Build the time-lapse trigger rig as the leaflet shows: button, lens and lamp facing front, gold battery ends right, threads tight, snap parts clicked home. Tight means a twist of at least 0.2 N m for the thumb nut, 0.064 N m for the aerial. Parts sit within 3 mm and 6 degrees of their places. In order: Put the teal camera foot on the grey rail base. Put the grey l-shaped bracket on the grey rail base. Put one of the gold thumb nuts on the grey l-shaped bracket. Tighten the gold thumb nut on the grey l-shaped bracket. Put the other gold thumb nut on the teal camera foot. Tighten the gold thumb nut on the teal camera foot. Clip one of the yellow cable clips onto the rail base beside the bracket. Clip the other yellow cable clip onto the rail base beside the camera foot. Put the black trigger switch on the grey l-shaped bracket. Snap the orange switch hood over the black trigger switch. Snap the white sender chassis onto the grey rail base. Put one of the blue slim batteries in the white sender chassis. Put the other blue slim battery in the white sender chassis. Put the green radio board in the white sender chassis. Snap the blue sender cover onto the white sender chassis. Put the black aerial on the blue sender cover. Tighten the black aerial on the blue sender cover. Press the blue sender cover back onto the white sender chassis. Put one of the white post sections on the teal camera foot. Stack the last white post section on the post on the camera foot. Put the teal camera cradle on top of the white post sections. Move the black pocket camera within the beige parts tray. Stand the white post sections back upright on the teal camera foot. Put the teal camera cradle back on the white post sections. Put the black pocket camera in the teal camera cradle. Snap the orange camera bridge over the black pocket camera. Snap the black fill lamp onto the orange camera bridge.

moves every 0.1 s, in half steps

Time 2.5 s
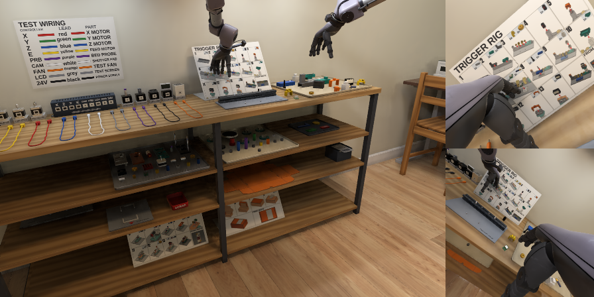C523 R605543592500600500460500592096t515488623i526605624m505606625r484606622l460602603e669463517 L498567646500600500540500408096t515512623i526395624m505394625r484394622l460398603e489467561

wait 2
Rr501490501l500498501
Rr504458494l505476507
Rr505437467l511447495
Rr503450447l512440467
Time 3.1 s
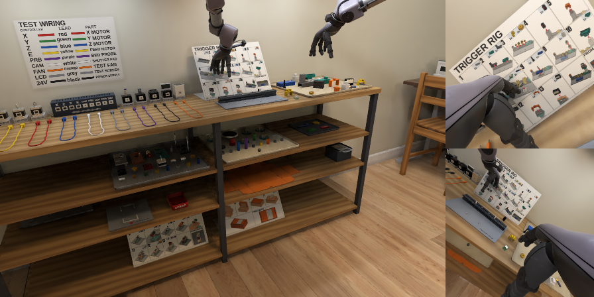C523 R605543592500600500460500592096t515488623i526605624m505606625r488561613l466574609e669463517 L498567646500600500540500408096t515512623i526395624m505394625r484394622l460398603e489467561

Rr501479458l507463454
Rr500497480l501490466
Rr500499493l499502485
Rr500500495l500501494
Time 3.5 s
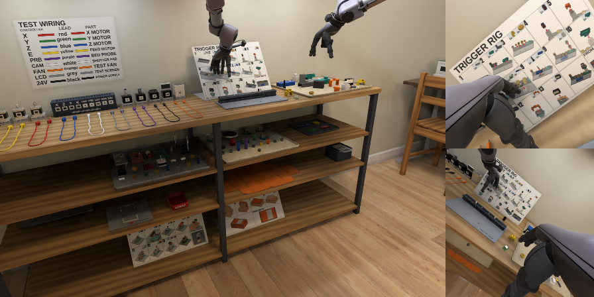C523 R605543592500600500460500592096t515488623i526605624m505606625r489540570l473538563e669463517 L498567646500600500540500408096t515512623i526395624m505394625r484394622l460398603e489467561

R499500513t500503501i500497501m500496500 L498500499
R496500536t500507501i499493501m500493500
R494500539t500510501i499490501m500490500 L497498501
Rt500511500i499490500m500490500
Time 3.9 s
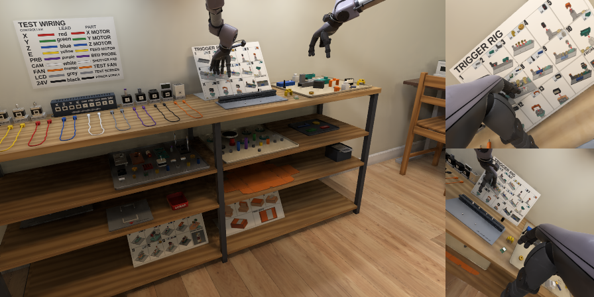C523 R604543598500600500460500592089t515495624i525598626m505599625r489540566l473538560e667467519 L498567646500600500540500408096t515512623i526395624m505394625r484394622l460398603e489467561

Rt500510500i499490500m500489500
Rt500510500i499490500m500489500
Ri500496500m500495500
Rt500506500i500497500m500495500
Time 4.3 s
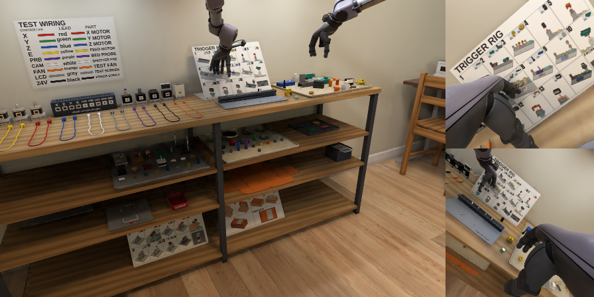C523 R604543598500600500460500592065t515507624i524586626m505587625r489540566l473538560e667467519 L498567646500600500540500408096t515512623i526395624m505394625r484394622l460398603e489467562

Rt500502500i500501500m500499500
Rt500511500i500495500m500494500r500500498l500500498
R500500504t500501500i500499500m500498500r500500499l500500499 L498500499
R496500524t500501500 L493504496497498501500
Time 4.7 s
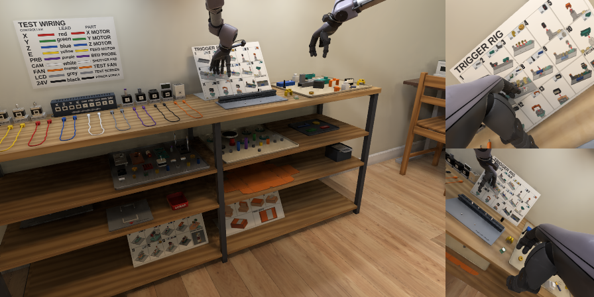C523 R604543598500600500460500592054t515514624i524584626m505582625r489540565l473538559e667468519 L498567646500600500540500408096t515512623i526395624m505394625r484394622l460398603e489466562

R492500545t500497500i500499500r500500501l500500501 L485506490493494503500
R490498567 L474512478488490504500
R488498578t500499500 L465516470484488506500
R489498569 L457520460480484509500
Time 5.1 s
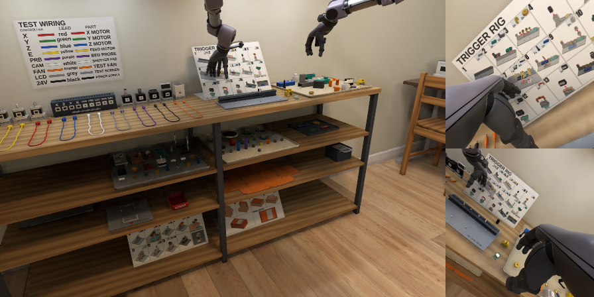C523 R603543611500600500460500592057t515511624i524583626m505583625r489540566l473538560e661478525 L492569642498600492546494411096t515512623i526395624m505394625r484394622l460398603e488468561

R493500548 L452522452477482509500
R498500522 L453520451476482508500
L454518449476482508500
L461512453477484509500
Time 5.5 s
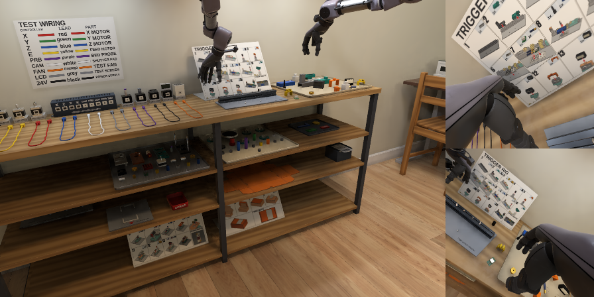C523 R601543617500600500460500592057t515511624i524583626m505583625r489540566l473538560e657483528 L482574631494597475558483420096t515512623i526395624m505394625r484394622l460398603e485470559

L468508460481486507500
L479506470485490505500
L486502481491494503500
hold
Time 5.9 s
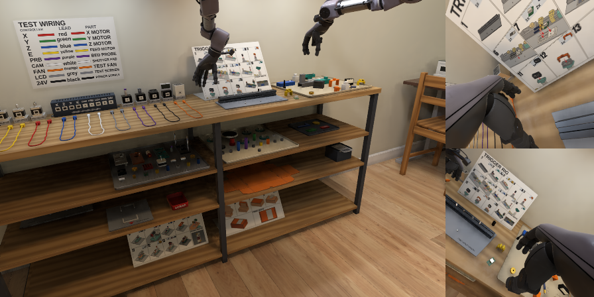C523 R602543617500600500460500592057t515511624i524583626m505583625r489540566l473538560e657483528 L477575624493593464565477427096t515512623i526395624m505394625r484394622l460398603e485473558

L497500498
hold
hold
hold
L497500501500498500500
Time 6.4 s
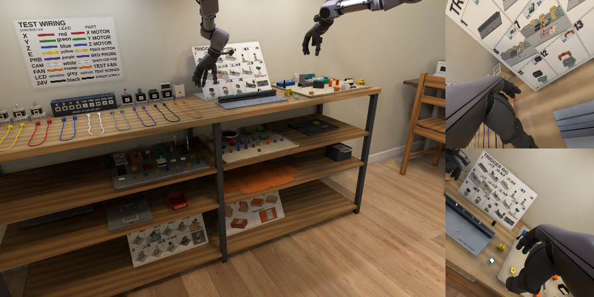C523 R602543617500600500460500592057t515511624i524583626m505583625r489540566l473538560e657483528 L477575624492593464565477427096t515512623i526395624m505394625r484394622l460398603e485473558

L493500500503496499500
L487500499503494499500
L477498502503490499500
L471500500503486499500
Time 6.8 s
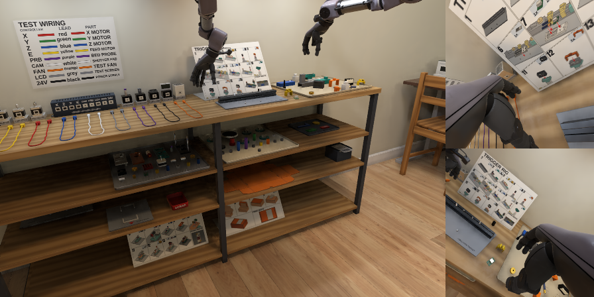C523 R602543617500600500460500592057t515511624i524583626m505583625r489540566l473538560e657483528 L474575624494594465568478430096t515512623i526395624m505394625r484394622l460398603e483473558

L462500499504482500500e492542471
L454498497504478500500e491546466
L449498491506476499500e488542466
L443494489507476500500e485540464
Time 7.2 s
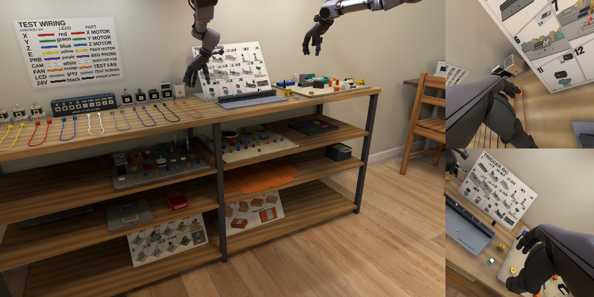C523 R602543617500600500460500592057t515511624i524583626m505583625r489540566l473538560e657483528 L466574623499594467577480439096t515512623i526395624m505394625r484394622l460398603e481481552

L440490482507474500500
L437488476509472501500
L432484468509472501500
L436480463509472501500
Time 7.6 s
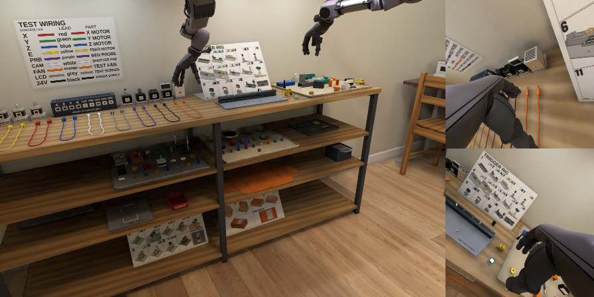C523 R602543617500600500460500592057t515511624i524583626m505583625r489540566l473538560e657483528 L452572619505597474588483456096t515512623i526395624m505394625r484394622l460398603e478491542

L437472457512472500500
L439466451512474500500
L441458448509478504500
L438442448510482507500
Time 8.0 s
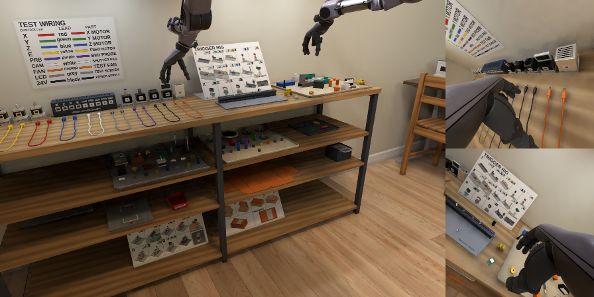C523 R602543617500600500460500592057t515511624i524583626m505583625r489540566l473538560e657483528 L439564609508598484595487473096t515512623i526395624m505394625r484394622l460398603e474500529

L437426450511488509500
L438414453508492513500
L442402453507496514500
L452402452506498516500
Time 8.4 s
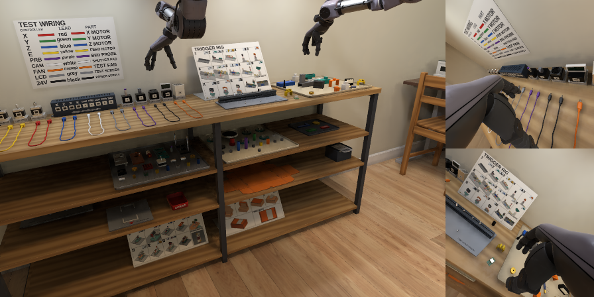C523 R602543617500600500460500592057t515511624i524583626m505583625r489540566l473538560e657483528 L426546599501600492598497479096t515512623i526395624m505394625r484394622l460398603e469505517

L462400449505500518500
L472402448504502517500
L480410449505504515500
L489416450505504515500
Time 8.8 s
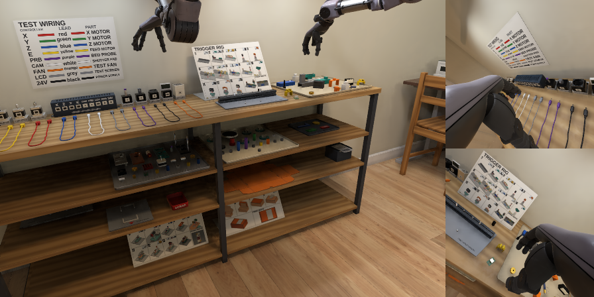C523 R602543617500600500460500592057t515511624i524583626m505583625r489540566l473538560e657483528 L419526588489599497597510478096t515512623i526395624m505394625r484394622l460398603e464507506

L497424453503504514500
L502432456501504513500
L504440460501504510500
L507452467502504508500
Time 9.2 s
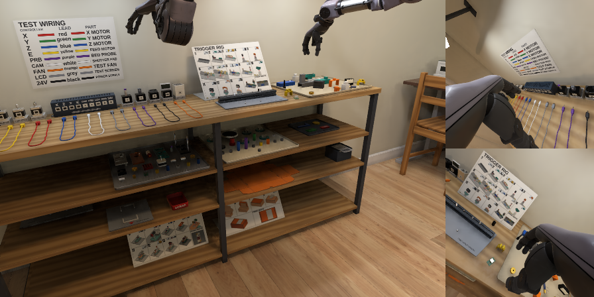C523 R602543617500600500460500592057t515511624i524583626m505583625r489540566l473538560e657483528 L419511578480598500595520475096t515512623i526395624m505394625r484394622l460398603e460507499

L509458472502504508500
L508468477500504507500
L506478483
L504488491499502502500
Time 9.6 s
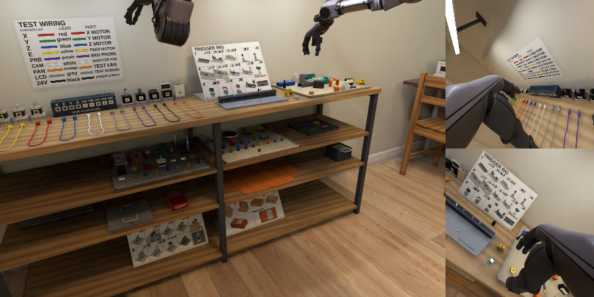C523 R602543617500600500460500592057t515511624i524583626m505583625r489540566l473538560e657483528 L420504573475597502593525473096t515512623i526395624m505394625r484394622l460398603e458507496

L502494497
L501498498500500500500
hold
hold
R500502500 L500502500
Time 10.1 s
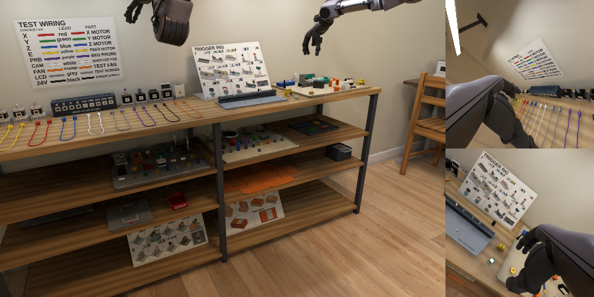C523 R602543617500600500460500592057t515511624i524583626m505583625r489540566l473538560e657483528 L421503573474597502593525473096t515512623i526395624m505394625r484394622l460398603e458507495

R500510500e502510501 L499512502e500510500
R500526500e502524501 L500526500e500526500
R500542500e498540499 L500542500e501540498
R500550500e492550495 L500550500e505544496
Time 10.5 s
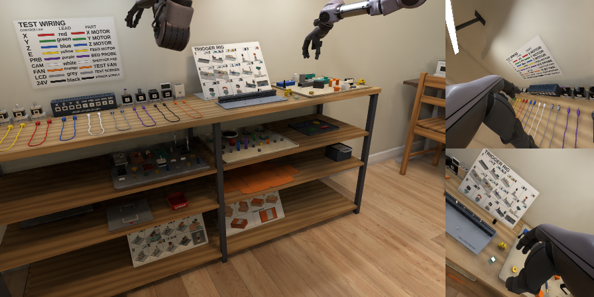C523 R602548617500600500460500592057t515511624i524583626m505583625r489540566l473538560e657489528 L420508573474597502593525473096t515512623i526395624m505394625r484394622l460398603e458512495

R500550500e492550495 L500550500e505544496
R500546500e495546497 L500546500e502544497
R500540500e500540500 L500542500e500542500
R500540500e502540501 L500540500e500542500
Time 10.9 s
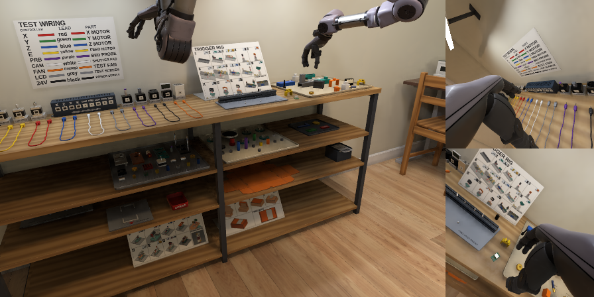C523 R602558617500600500460500592057t515511624i524583626m505583625r489540566l473538560e655499527 L420518573474597502593525473096t515512623i526395624m505394625r484394622l460398603e459521494

R500542500e502540501 L500540500e500542500
R500540500e502540501 L500540500e500542500
R500534500e507534504 L500534500e496540502
R500524500e513522506 L500524500e494534506
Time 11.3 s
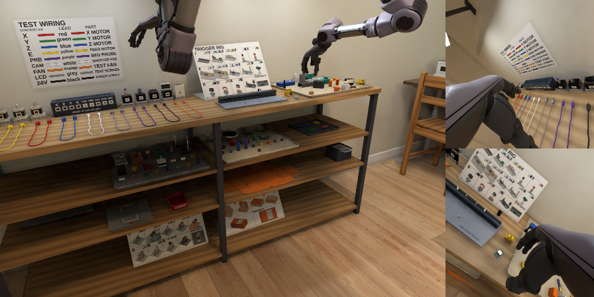C523 R602567617500600500460500592057t515511624i524583626m505583625r489540566l473538560e656507527 L420527573474597502593525473096t515512623i526395624m505394625r484394622l460398603e458530495

hold
hold
hold
hold
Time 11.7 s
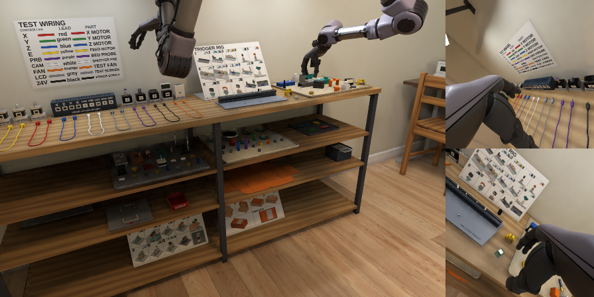C523 R602568617500600500460500592057t515511624i524583626m505583625r489540566l473538560e657508528 L420528573474597502593525473096t515512623i526395624m505394625r484394622l460398603e458532495

hold
B500498500
B501490500
B503478500
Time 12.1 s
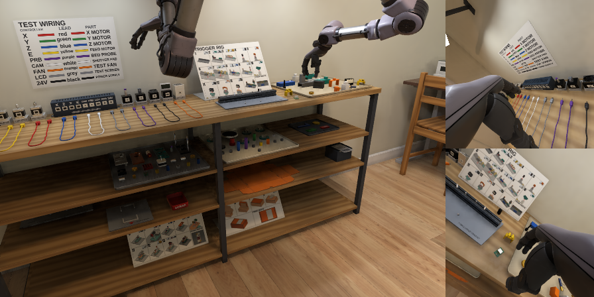C523 R603568618500600500460500592057t515511624i524583626m505583625r489540566l473538560e658508529 L422528574474597502593525472096t515512623i526395624m505394625r484394622l460398603e459532496

B505465500
B507453500
B508445499
B509439499
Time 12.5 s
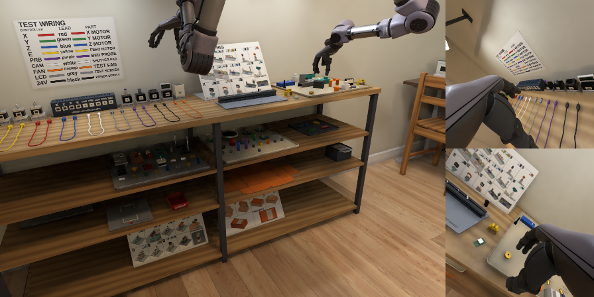C523 R622568629500600500460500592057t515511624i524583626m505583625r489540566l473538560e674508538 L440528585475597502593525472096t515512623i526395624m505394625r484394622l460398603e475532506

B509437500
B508438500
B508440500
B507448499
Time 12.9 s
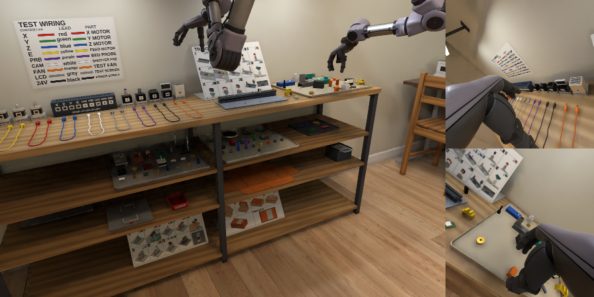C523 R644568643500600500460500592057t515511624i524583626m505583625r489540566l473538560e697508552 L463528599475597502593525472096t515512623i526395624m505394625r484394622l460398603e498532520

B506456500
B505468500
B503482500
hold
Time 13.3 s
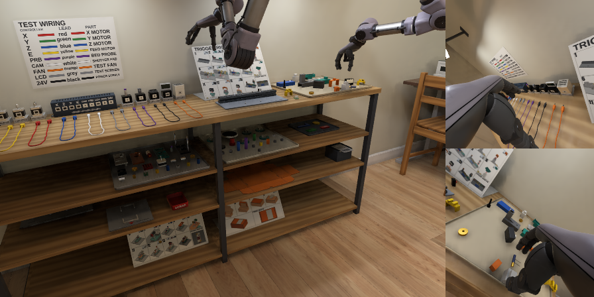C523 R655568650500600500460500592057t515511624i524583626m505583625r489540566l473538560e710508560 L474528606474597502593525472096t515512623i526395624m505394625r484394622l460398603e511532528

hold
hold
hold
hold
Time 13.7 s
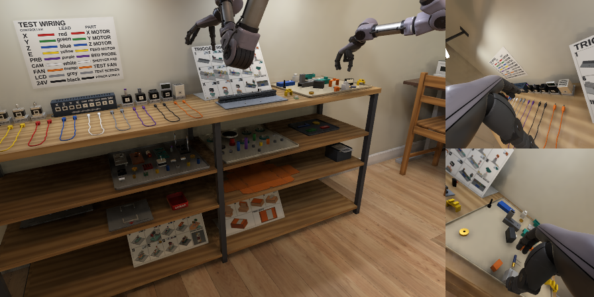C523 R654568649500600500460500592057t515511624i524583626m505583625r489540566l473538560e709508560 L473528605474597502593525472096t515512623i526395624m505394625r484394622l460398603e510532527

hold
R497504519
R494510542
R489516564
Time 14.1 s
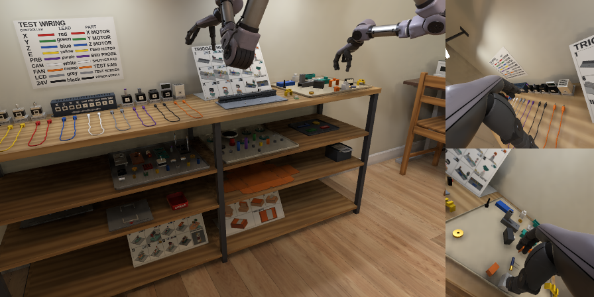C523 R654569655500600500460500592057t515511624i524583626m505583625r489540566l473538560e706512562 L473528605474597502593525472096t515512623i526395624m505394625r484394622l460398603e510532527

R487520582
R487522594
R486524598
R486524598
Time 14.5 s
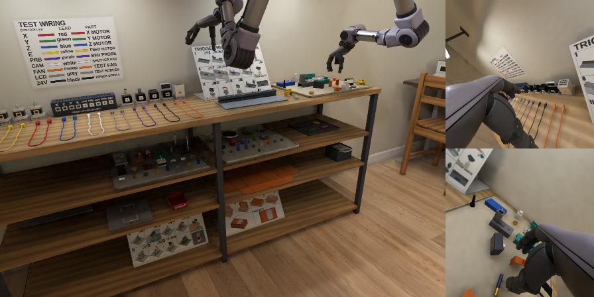C523 R651574675500600499460500592057t515511624i524583626m505583625r489540566l473538560e690524574 L473528605474597502593525472096t515512623i526395624m505394625r484394622l460398603e511532528

R485524600
R485524600503502499500
R485524600
R487524594
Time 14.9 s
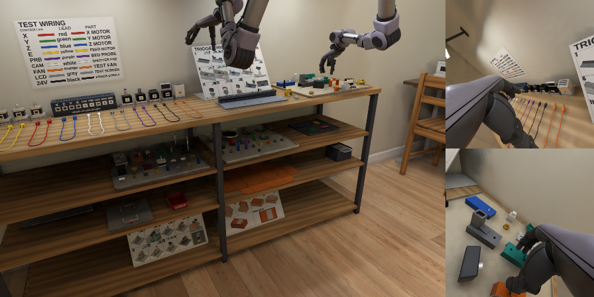C523 R647579696499600500461500592057t515511624i524583626m505583625r489540566l473538560e672528592 L473528605474597502593525472096t515512623i526395624m505394625r484394622l460398603e511532527

R491522584
R493522562
R496518536
R500514514
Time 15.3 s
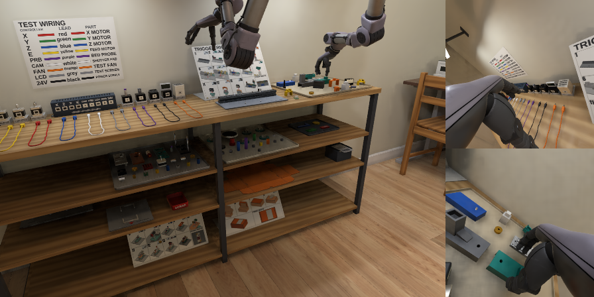C523 R646584707500600500461500592057t515511624i524583626m505583625r489540566l473538560e662524605 L473528605474597502593525472096t515512623i526395624m505394625r484394622l460398603e510532527

hold
hold
hold
hold
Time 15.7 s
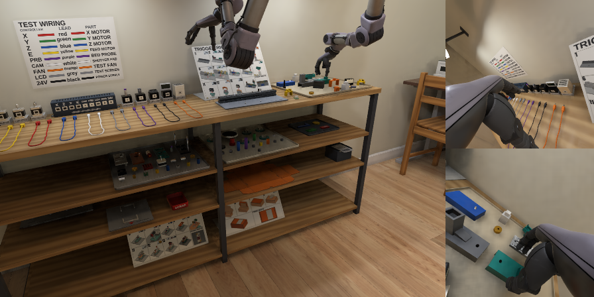C523 R646584708500600501461499592057t515511624i524583626m505583625r489540566l473538560e661524606 L473528605474597502593525472096t515512623i526395624m505394625r484394622l460398603e510532527

R501514498500498500500
R499530497500494500500
R497538498
R498538499
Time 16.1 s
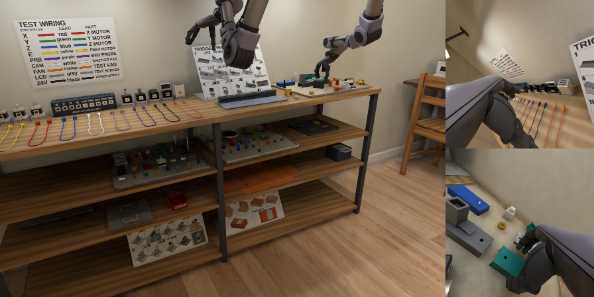C523 R646590707500600500458500591057t515511624i524583626m505583625r489540566l473538560e659524607 L473528605474597502593525472096t515512623i526395624m505394625r484394622l460398603e510532527

R500532500
R500526500
R500514500
hold
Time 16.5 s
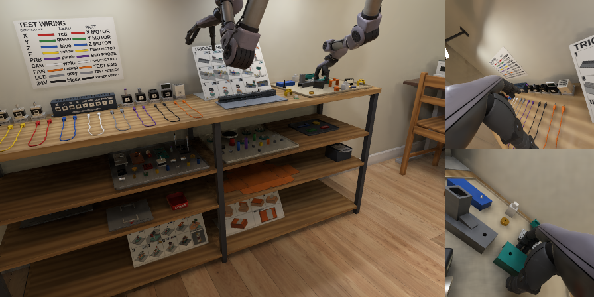C523 R646595707500600501458499591057t515511624i524583626m505583625r489540566l473538560e657523608 L473528605474597502593525472096t515512623i526395624m505394625r484394622l460398603e510532527

hold
R500500500498504499500t500502500i500499500m500498500
R500500500498506499500t500505500i500495500m500495500
R499500502500504500500t500508500i499492500m500492500
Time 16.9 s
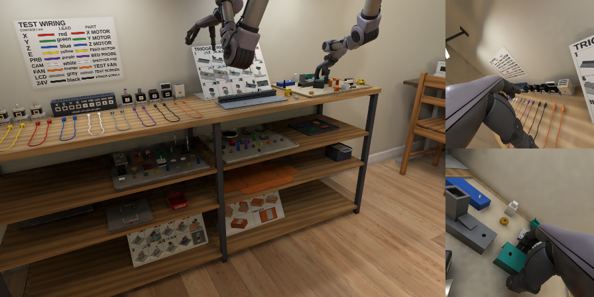C523 R646595707500600500461500592051t515514624i523580626m505580625r489540566l473538560e657523608 L473528605474597502593525472096t515512623i526395624m505394625r484394622l460398603e510532527

Rt500510500i499490500m500490500
Rt500511500i499490500m500489500
Rt500509500m500495500
Rt500505499i500496499m500497499
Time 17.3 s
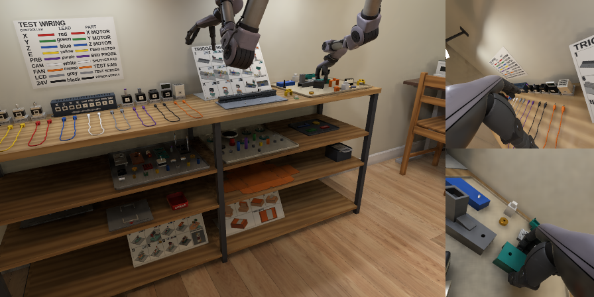C523 R646595708500600500461500592037t515520625i523572626m505572626r489540566l473538560e657523608 L473528605474597502593525472096t515512623i526395624m505394625r484394622l460398603e510532527

R501498498t502519495i499490497m500492496r500500497l500500498
R501484498t503532489i499484495m500485494
R499468497t504535488i499482495m500484494r500500497l500500497
R494458487t504536487i498480495m500482494r500500497
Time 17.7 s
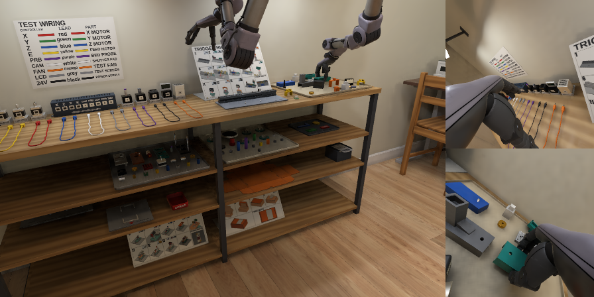C523 R646590707500600500461500592035t515522624i523571625m505572625r489540563l473538557e658524607 L473528605475597502593525472096t515512623i526395624m505394625r484394622l460398603e510532527

R488454471l500500498
R481450452r500500497l500500498
R477446440i498480494r500500497l500500498
R476448437
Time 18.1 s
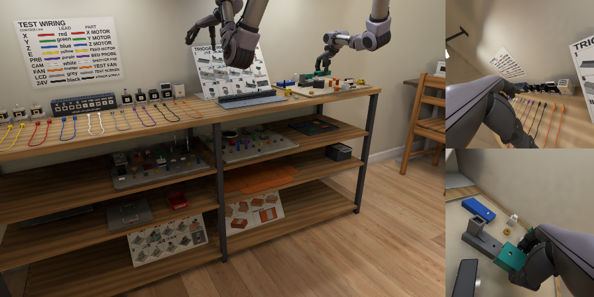C523 R642579696500600501461500592035t515522624i523571626m505572625r489540559l473538554e664529596 L473528605475597502593525472096t515512623i526395624m505394625r484394622l460398603e510532527

R478452443t504534487r500501497l500501498
R482462458
R488474471
R495486485t504535488r500501499l500501498
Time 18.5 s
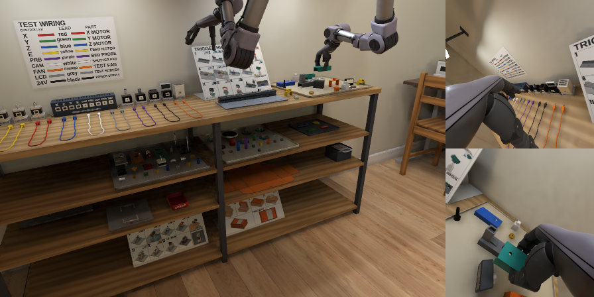C523 R638572688500600501461500592035t515522624i523571626m505571625r488541557l473539553e668531588 L473528605475597502593525472096t515512623i526395624m505394625r484394622l460398603e510532528

hold
hold
R499500502
hold
hold
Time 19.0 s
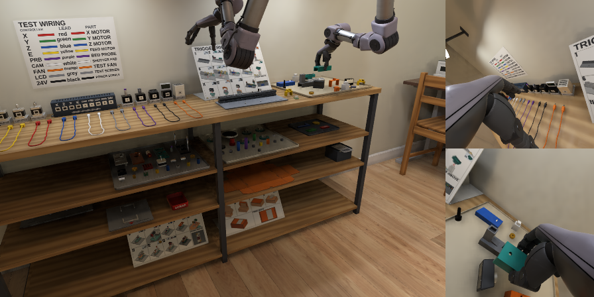C523 R638572688500600500461500592035t515522624i523571626m505571625r488542556l472539551e668531587 L473528605474597502593525472096t515512623i526395624m505394625r484394622l460398603e510532527

hold
R497500501
hold
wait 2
B500501500
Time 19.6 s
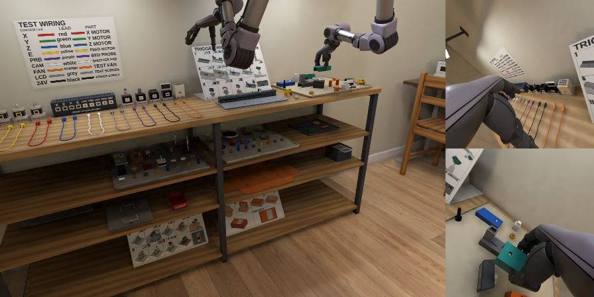C523 R638572688500600500461500592035t515522624i523571626m505571625r488542556l472539551e668531587 L473528605474597502593525472096t515512623i526395624m505394625r484394622l460398603e510532527

B497506503
B493516508
B487528513
B482538518
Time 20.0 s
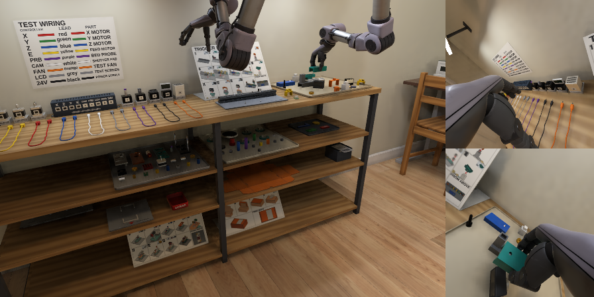C523 R628572682500600500459500591035t515522624i523571626m505571625r488542556l472539551e662531584 L465528595474597501593525475096t515512623i526395624m505394625r484394622l460398603e506532521

B478546522
R499500497 B475553526
B473557528
B472558528
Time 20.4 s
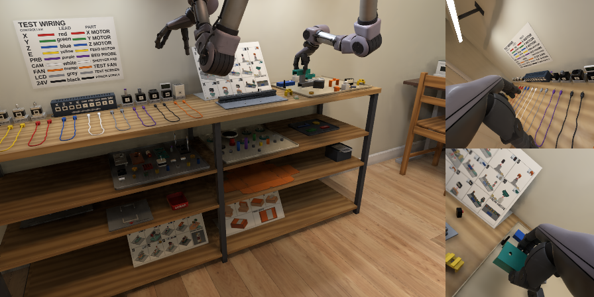C523 R599572665500600500452500588035t515522624i523571626m505571625r488542556l472539551e642531570 L444528565474597499595525482096t515512623i526395624m505394625r484394622l460398603e491532496

B472558528
B473556527
B476551525
B479544521
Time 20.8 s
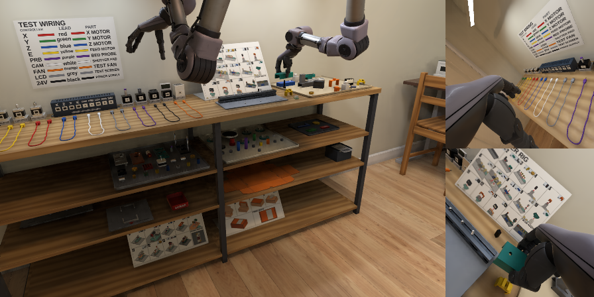C523 R572572645500600500445500584035t515522624i523571626m505571625r488542556l472539551e622531554 L425528534475597497596525490096t515512623i526395624m505394625r484394622l460398603e477532467

B484535517
B489524512
B494512507
hold
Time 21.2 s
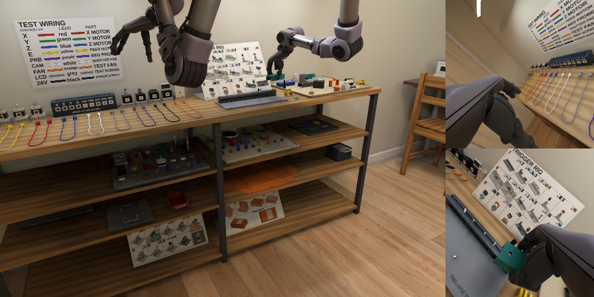C523 R562572636500600500443500582035t515522624i523571626m505571625r488542556l472539551e613531545 L418528521475597497597525492096t515512623i526395624m505394625r484394622l460398603e471532453

hold
hold
hold
hold
